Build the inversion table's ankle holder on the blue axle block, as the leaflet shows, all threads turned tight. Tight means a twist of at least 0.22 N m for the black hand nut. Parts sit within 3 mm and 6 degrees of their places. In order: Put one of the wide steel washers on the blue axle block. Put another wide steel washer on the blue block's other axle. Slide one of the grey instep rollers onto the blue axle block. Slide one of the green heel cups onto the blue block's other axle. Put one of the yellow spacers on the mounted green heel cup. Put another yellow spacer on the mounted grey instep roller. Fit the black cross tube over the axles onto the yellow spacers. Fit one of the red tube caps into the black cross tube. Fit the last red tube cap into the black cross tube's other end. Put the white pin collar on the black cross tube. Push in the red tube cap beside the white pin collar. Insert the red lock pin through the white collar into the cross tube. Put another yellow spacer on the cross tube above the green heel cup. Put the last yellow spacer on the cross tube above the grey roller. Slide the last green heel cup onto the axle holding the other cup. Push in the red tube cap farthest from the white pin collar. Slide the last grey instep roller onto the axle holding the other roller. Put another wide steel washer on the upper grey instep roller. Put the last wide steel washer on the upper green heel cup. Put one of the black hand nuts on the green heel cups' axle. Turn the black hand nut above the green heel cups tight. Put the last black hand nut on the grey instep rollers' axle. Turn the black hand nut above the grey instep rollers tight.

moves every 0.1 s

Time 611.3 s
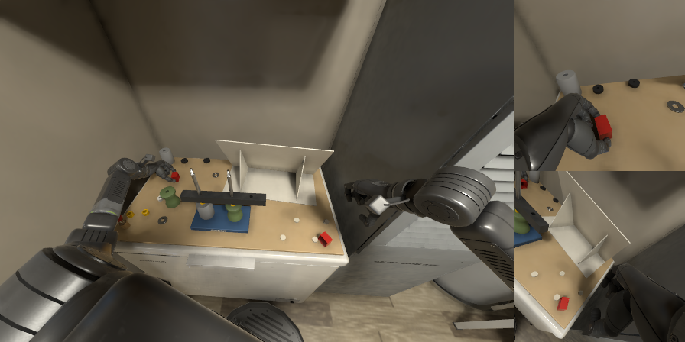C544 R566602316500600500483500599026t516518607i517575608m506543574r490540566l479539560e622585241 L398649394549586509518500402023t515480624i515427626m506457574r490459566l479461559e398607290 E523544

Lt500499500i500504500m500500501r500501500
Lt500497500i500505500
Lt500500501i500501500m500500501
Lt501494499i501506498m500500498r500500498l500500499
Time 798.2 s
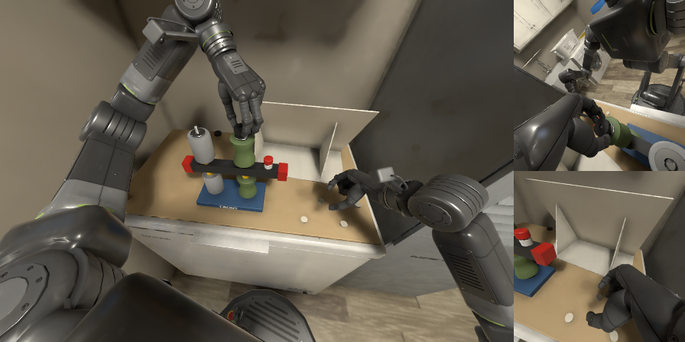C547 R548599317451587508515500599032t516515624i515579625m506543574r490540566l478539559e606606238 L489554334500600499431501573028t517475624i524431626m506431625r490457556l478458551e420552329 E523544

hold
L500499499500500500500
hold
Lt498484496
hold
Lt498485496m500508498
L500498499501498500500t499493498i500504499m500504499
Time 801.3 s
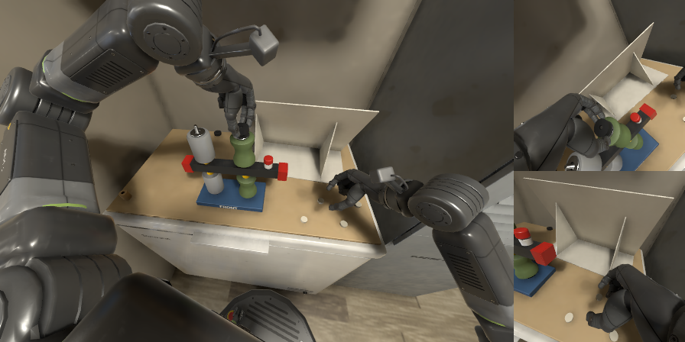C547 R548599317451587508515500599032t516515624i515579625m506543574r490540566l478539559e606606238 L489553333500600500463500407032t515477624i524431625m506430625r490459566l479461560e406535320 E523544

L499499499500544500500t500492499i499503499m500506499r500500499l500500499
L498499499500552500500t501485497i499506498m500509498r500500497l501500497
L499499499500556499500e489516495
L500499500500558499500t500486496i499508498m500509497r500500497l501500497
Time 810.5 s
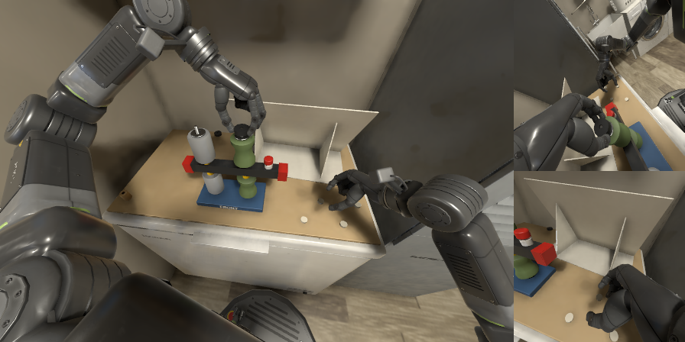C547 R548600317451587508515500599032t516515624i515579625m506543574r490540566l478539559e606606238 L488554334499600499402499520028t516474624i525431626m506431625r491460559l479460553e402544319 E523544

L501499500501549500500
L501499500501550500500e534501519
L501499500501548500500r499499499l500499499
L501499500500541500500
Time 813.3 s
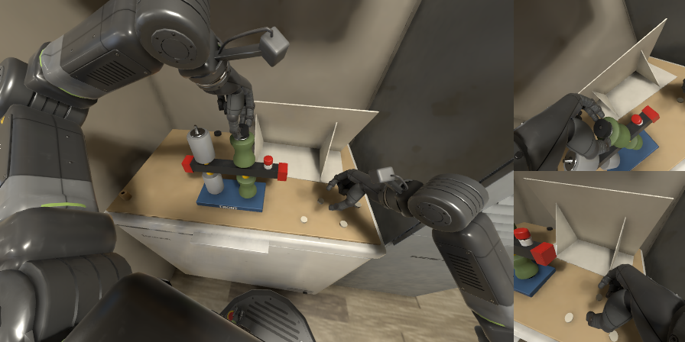C547 R548599317451587508515500599032t516515624i515579625m506543574r490540566l478539559e606606238 L489554333500600500472500404038t515479624i524427626m507426625r490459566l479461559e407531320 E523544

L499499499
hold
hold
L501499499500501500500t500496500i500506500m500505500
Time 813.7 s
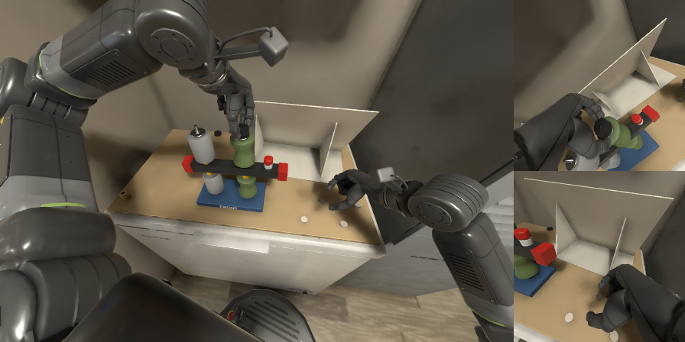C547 R548599317451587508515500599032t516515624i515579625m506543574r490540566l478539559e606606238 L489554333500600500472500404038t515479624i524427626m507427625r490459566l479461560e407531320 E523544

L500499499500502500500
L500499499500506500500t500496500i500506500m500505500
L500499499500512500500t500499500i500501499m500500499
L500499499500524500500t500495499i499505499m500503499r500500499l500500499
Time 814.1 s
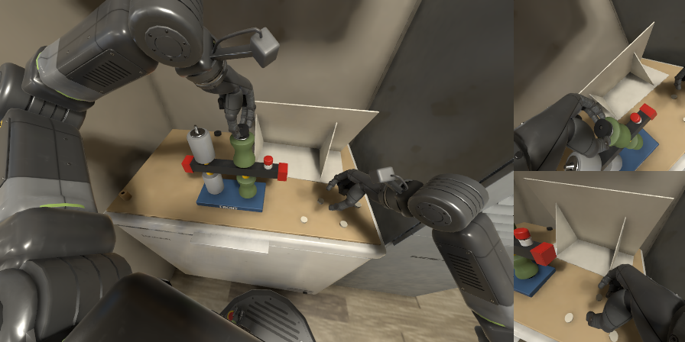C547 R548599317451587508515500599032t516515624i515579625m506543574r490540566l478539559e606606238 L489554333500600500459500409032t516477624i524431626m507430625r490459566l479461560e405532319 E523544

L499499498500537500500t500488497i499508498m499506498r500500497l501500497e478516489
L499499499500544500500t501483496i499510498m499509498
L499499499500548500500r500500497l501499497
L499499500500548500500t500484496i499510497r500500497l501500497
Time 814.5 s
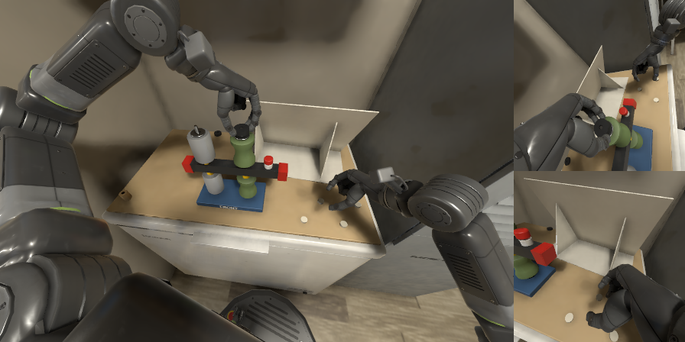C547 R548599317451587508515500599032t516515624i515579625m506543574r490540566l478539559e606606238 L489554333499600500413499451028t516474624i524432626m506431625r490459563l479460556e398539316 E523544

L500499500500549500500t499485496m500508497r500500497l500500498
L500499500500549500500r500500497l500500498e508508509
L500499500500550500500i498510498r500500497l500500498
L500499500499550500500
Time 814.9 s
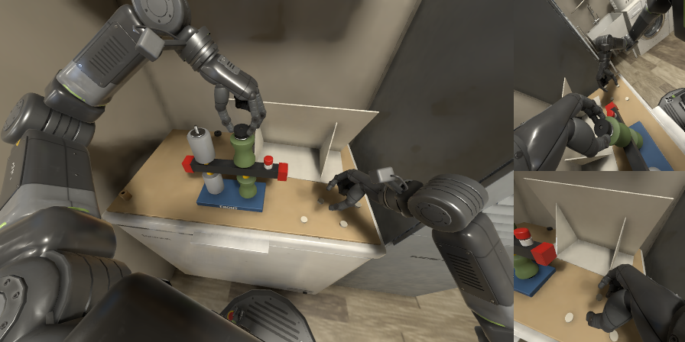C547 R548599317451587508515500599032t516515624i515579625m506543574r490540566l478539559e606606238 L488554334499600501402499520028t517475624i524432626m506431625r490460559l479461553e401543319 E523544

L500499500499550500500r500499497l500499498
L501499501500550500500e535502520
L501499501500548500500
L501499500500541501500t498485496r499499499l500499499
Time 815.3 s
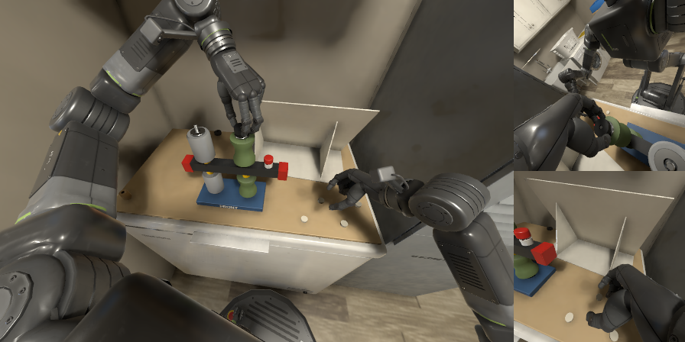C547 R548599317451587508515500599032t516515624i515579625m506543574r490540566l478539559e606606238 L488553334500600500437500578028t517475624i524432626m506431625r490459557l479459552e415544327 E523544

L501499500500532501500
L501499500500518501500
L501499500500507501500
hold
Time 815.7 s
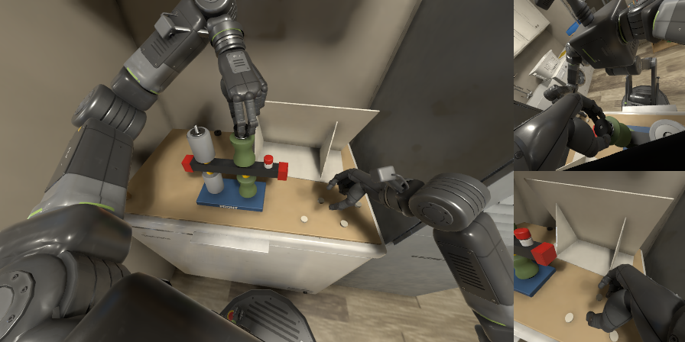C547 R548599317451587508515500599032t516515624i515579625m506543574r490540566l478539559e606606238 L488553334500600500457500590028t517474624i524432626m506431625r490458557l478459551e423544330 E523544

Lt496485496m501508498r500499499
L501499499500500500500
hold
hold
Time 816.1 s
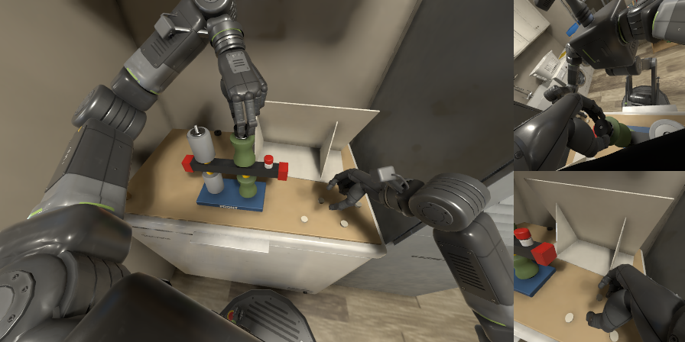C547 R548599317451587508515500599032t516515624i515579625m506543574r490540566l478539559e606606238 L488553334501600500457501590028t515475624i524432626m507431625r490457556l478459551e423544330 E523544

hold
L501499500501497501500t498487497i499509498m500507498
L501499500501491501500t499495499i499504499m500503499
L501499500501478501500t500501500i499500500m500499500
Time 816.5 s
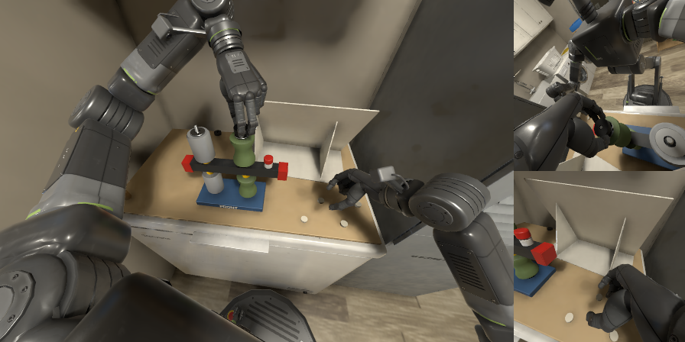C547 R548599317451587508515500599032t516515624i515579625m506543574r490540566l478539559e606606238 L488553334500600500452500588029t515475624i525432626m507430626r490457556l478459551e421544330 E523544

L501499500500464501500i499499500
L500500500500455501500t500501500i500498500m500498500e465498484
L500499499500450500500t500502500i500499500m500498500
L499499498500448500500t500503500i500497500m500497500
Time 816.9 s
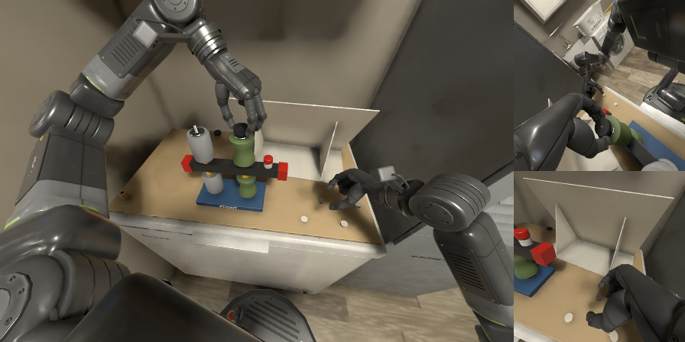C547 R548599317450587508515500599032t516515624i515579625m506543574r490540566l478539559e606606238 L488554334499600500411499546034t515477624i524429626m507428626r490457556l478459551e408544323 E523544

L499499497500449500500
L500499497500449500500t500501500e475491480
L501498497500450500500i500499499r500500503l500500503
L501498498500450500500r500501504l500501503
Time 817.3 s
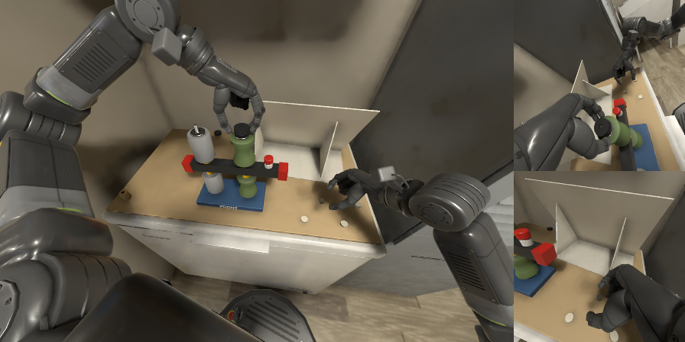C547 R548599317451587508515500599032t516515624i515579625m506543574r490540566l478539559e606606238 L488554333499600499406499466038t515479624i524426626m507426626r490458558l478459552e398541316 E523544

L502499498500449500500t500501500r500502507l501502506
L502499498500449500500m499501499r500501504
L502499498501451500500i500501500r500499503l500500503
L502499499501458500500r500500502l500500502
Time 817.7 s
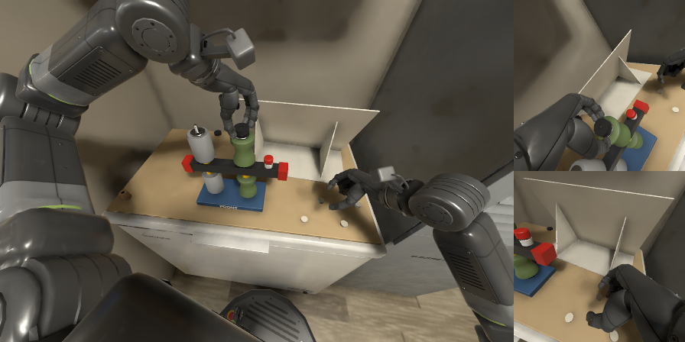C547 R548599317451587508515500599032t516515624i515579625m506543574r490540566l478539559e606606238 L488554333500600500451500413038t514480624i524426625m506427625r490458563l478460557e402535318 E523544

L501499499500468500500r500500502l500500502e519483508
L501499499500482500500
Lr500501501
L500499499r500501501
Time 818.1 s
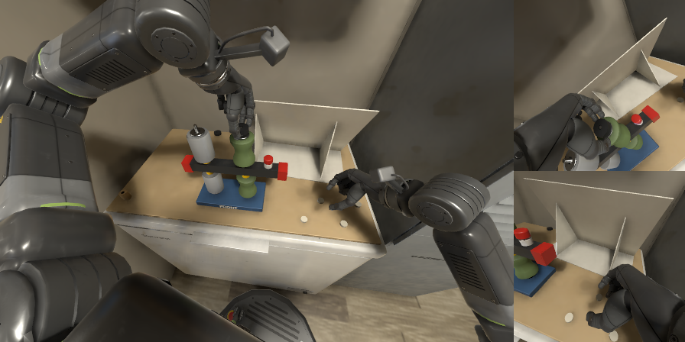C547 R548599317451587508515500599032t516515624i515579625m506543574r490540566l478539559e606606238 L489554333500600500472500404038t514480624i524427625m506427625r490459565l478461559e407530320 E523544

hold
hold
hold
L500499499500501500500t501496500i500504500m500504500
L500499499500502500500
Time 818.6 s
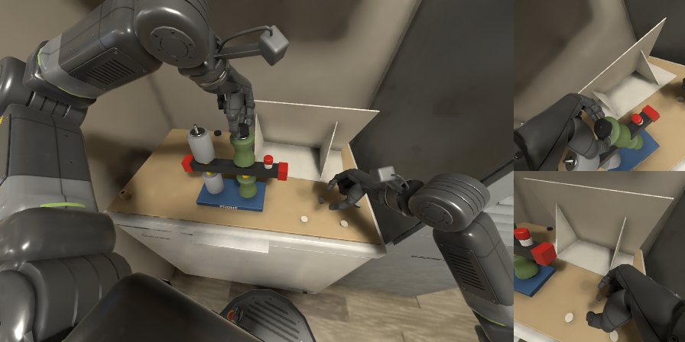C547 R548599317451587508515500599032t516515624i515579625m506543574r490540566l478539559e606606238 L489554333500600500471500404034t515478624i524429625m506429625r490460566l478461559e407530320 E523544

L500499499500506500500t500496500i500505500m500504500
L500499498500512500500t500496500i499500500m500499500
L500499498500525500500t500497500i499501500m500501500
L500499498500537500500t501491498i499505499m500504499r500500498l501500498
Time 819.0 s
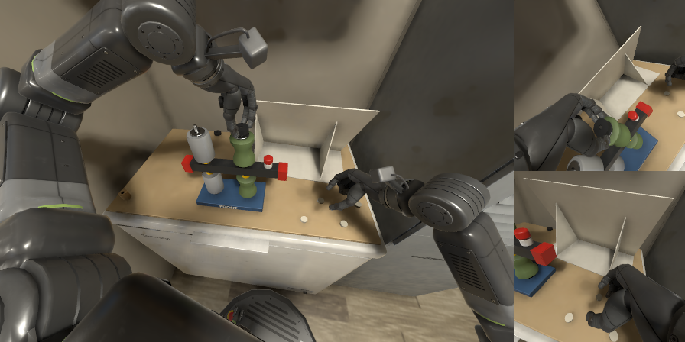C547 R548599317451587508515500599032t516515624i515579625m506543574r490540566l478539559e606606238 L489554333499600499453499412031t515475624i524429625m506429625r490460566l478461559e403533318 E523544

L499499500500544500500t501486496i499509498m500509497r500500497
L499499500500547500500t500486496m500510497l501500497e484517492
L499499500500549499500t499485496i499509498m500510497r500500497
L500499500500549499500r500500497l500500498
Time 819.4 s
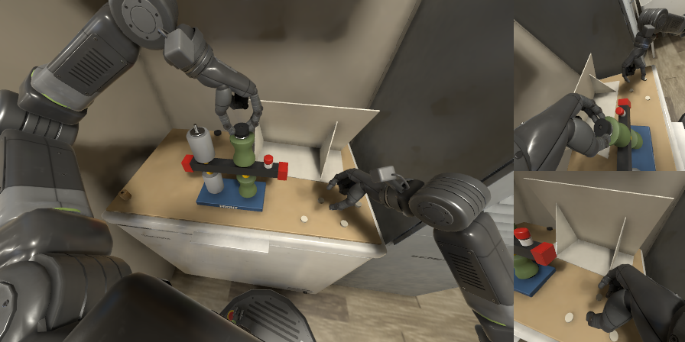C547 R548599317451587508515500599032t516515624i515579625m506543574r490540566l478539559e606606238 L488553333500600500406499467028t517474624i523431625m506430625r490460562l479461556e398540316 E523544

L500499500500549500500l500500498
L500499500500550500500t498485496r500500497l500499498e518504514
L500499501500550500500
L501499501500550500500r500499497l500499498
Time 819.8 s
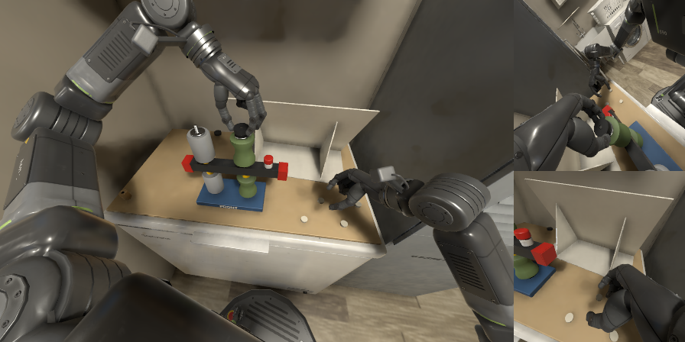C547 R548599317451587508515500599032t516515624i515579625m506543574r490540566l478539559e606606238 L488554334500600500407500537028t517474624i524431625m506431625r490460559l479460554e404543321 E523544

L501499500500549501500
L501499500500547501500
L501499500500541501500t497485496r500499499l500499498e535497515
L501499500500532501500
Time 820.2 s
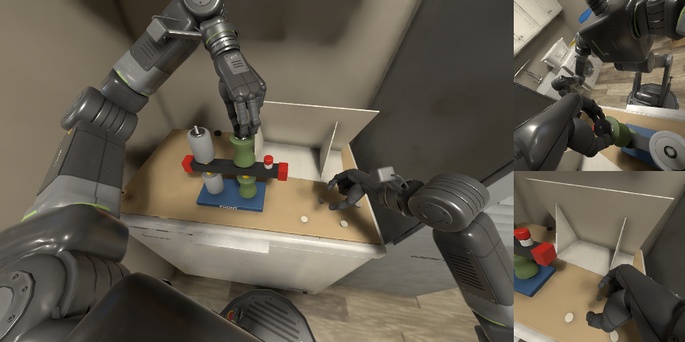C547 R548599317451587508515500599032t516515624i515579625m506543574r490540566l478539559e606606238 L488554334500600500447500585028t517474624i524431625m506431625r490459557l478459551e418545328 E523544

L501499500500519501500
Lr499499499
hold
hold
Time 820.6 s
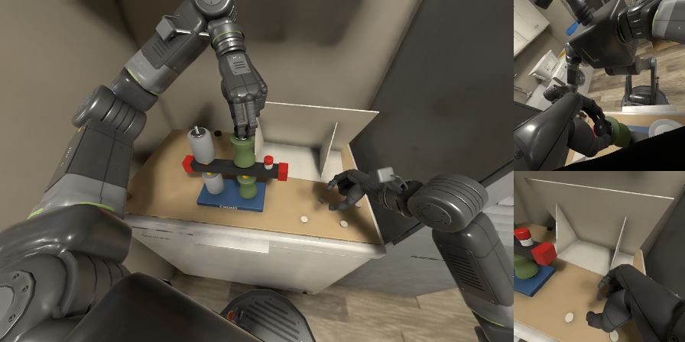C547 R548599317451587508515500599032t516515624i515579625m506543574r490540566l478539559e606606238 L488554334500600500457500590028t516474624i524431625m506430625r490458556l478458551e423545330 E523544

L500499499500500500500
hold
hold
hold
L502499500501497501500t498491498i500505499m500506498
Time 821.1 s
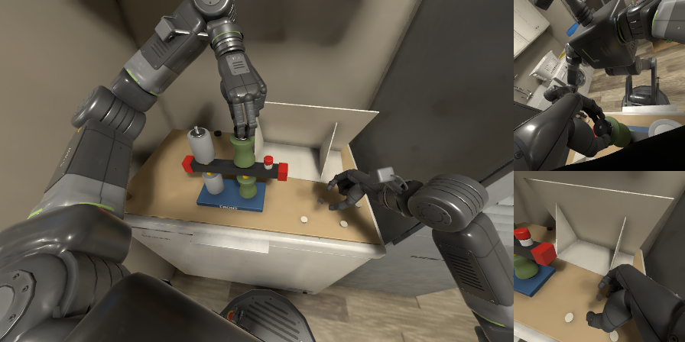C547 R548599317451587508515500599032t516515624i515579625m506543574r490540566l478539559e606606238 L488554334501600500457501590028t516474624i524432625m506430625r490458556l478458551e422545330 E523544

L502499500501491501500t500498500i500501500m500501500
L501499499500478501500t500501500i500499500m500499500
L501499499500464501500t500501500i499498500m500499500
L500499499500454501500t500502500i499498500m500498500
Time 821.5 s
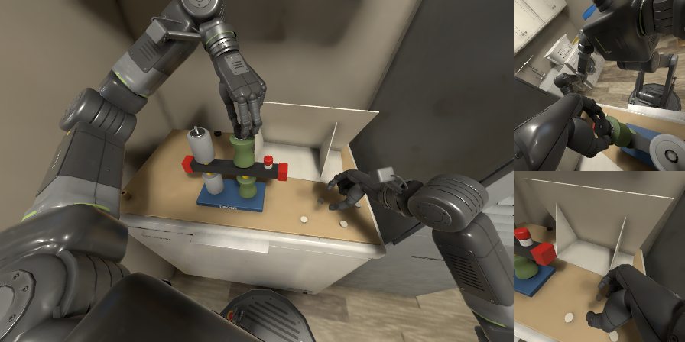C547 R548599317451587508515500599032t516515624i515579625m506543574r490540566l478539559e606606238 L489554334499600500432500573032t515476624i524429626m506429625r490458556l478458551e416545327 E523544

L499499498501451500500i499498500m500497500e460497479
L499499497501450500500t501502500m500498500
L499498497500450500500
L500499498500450499500t500501500r500500501l500500501
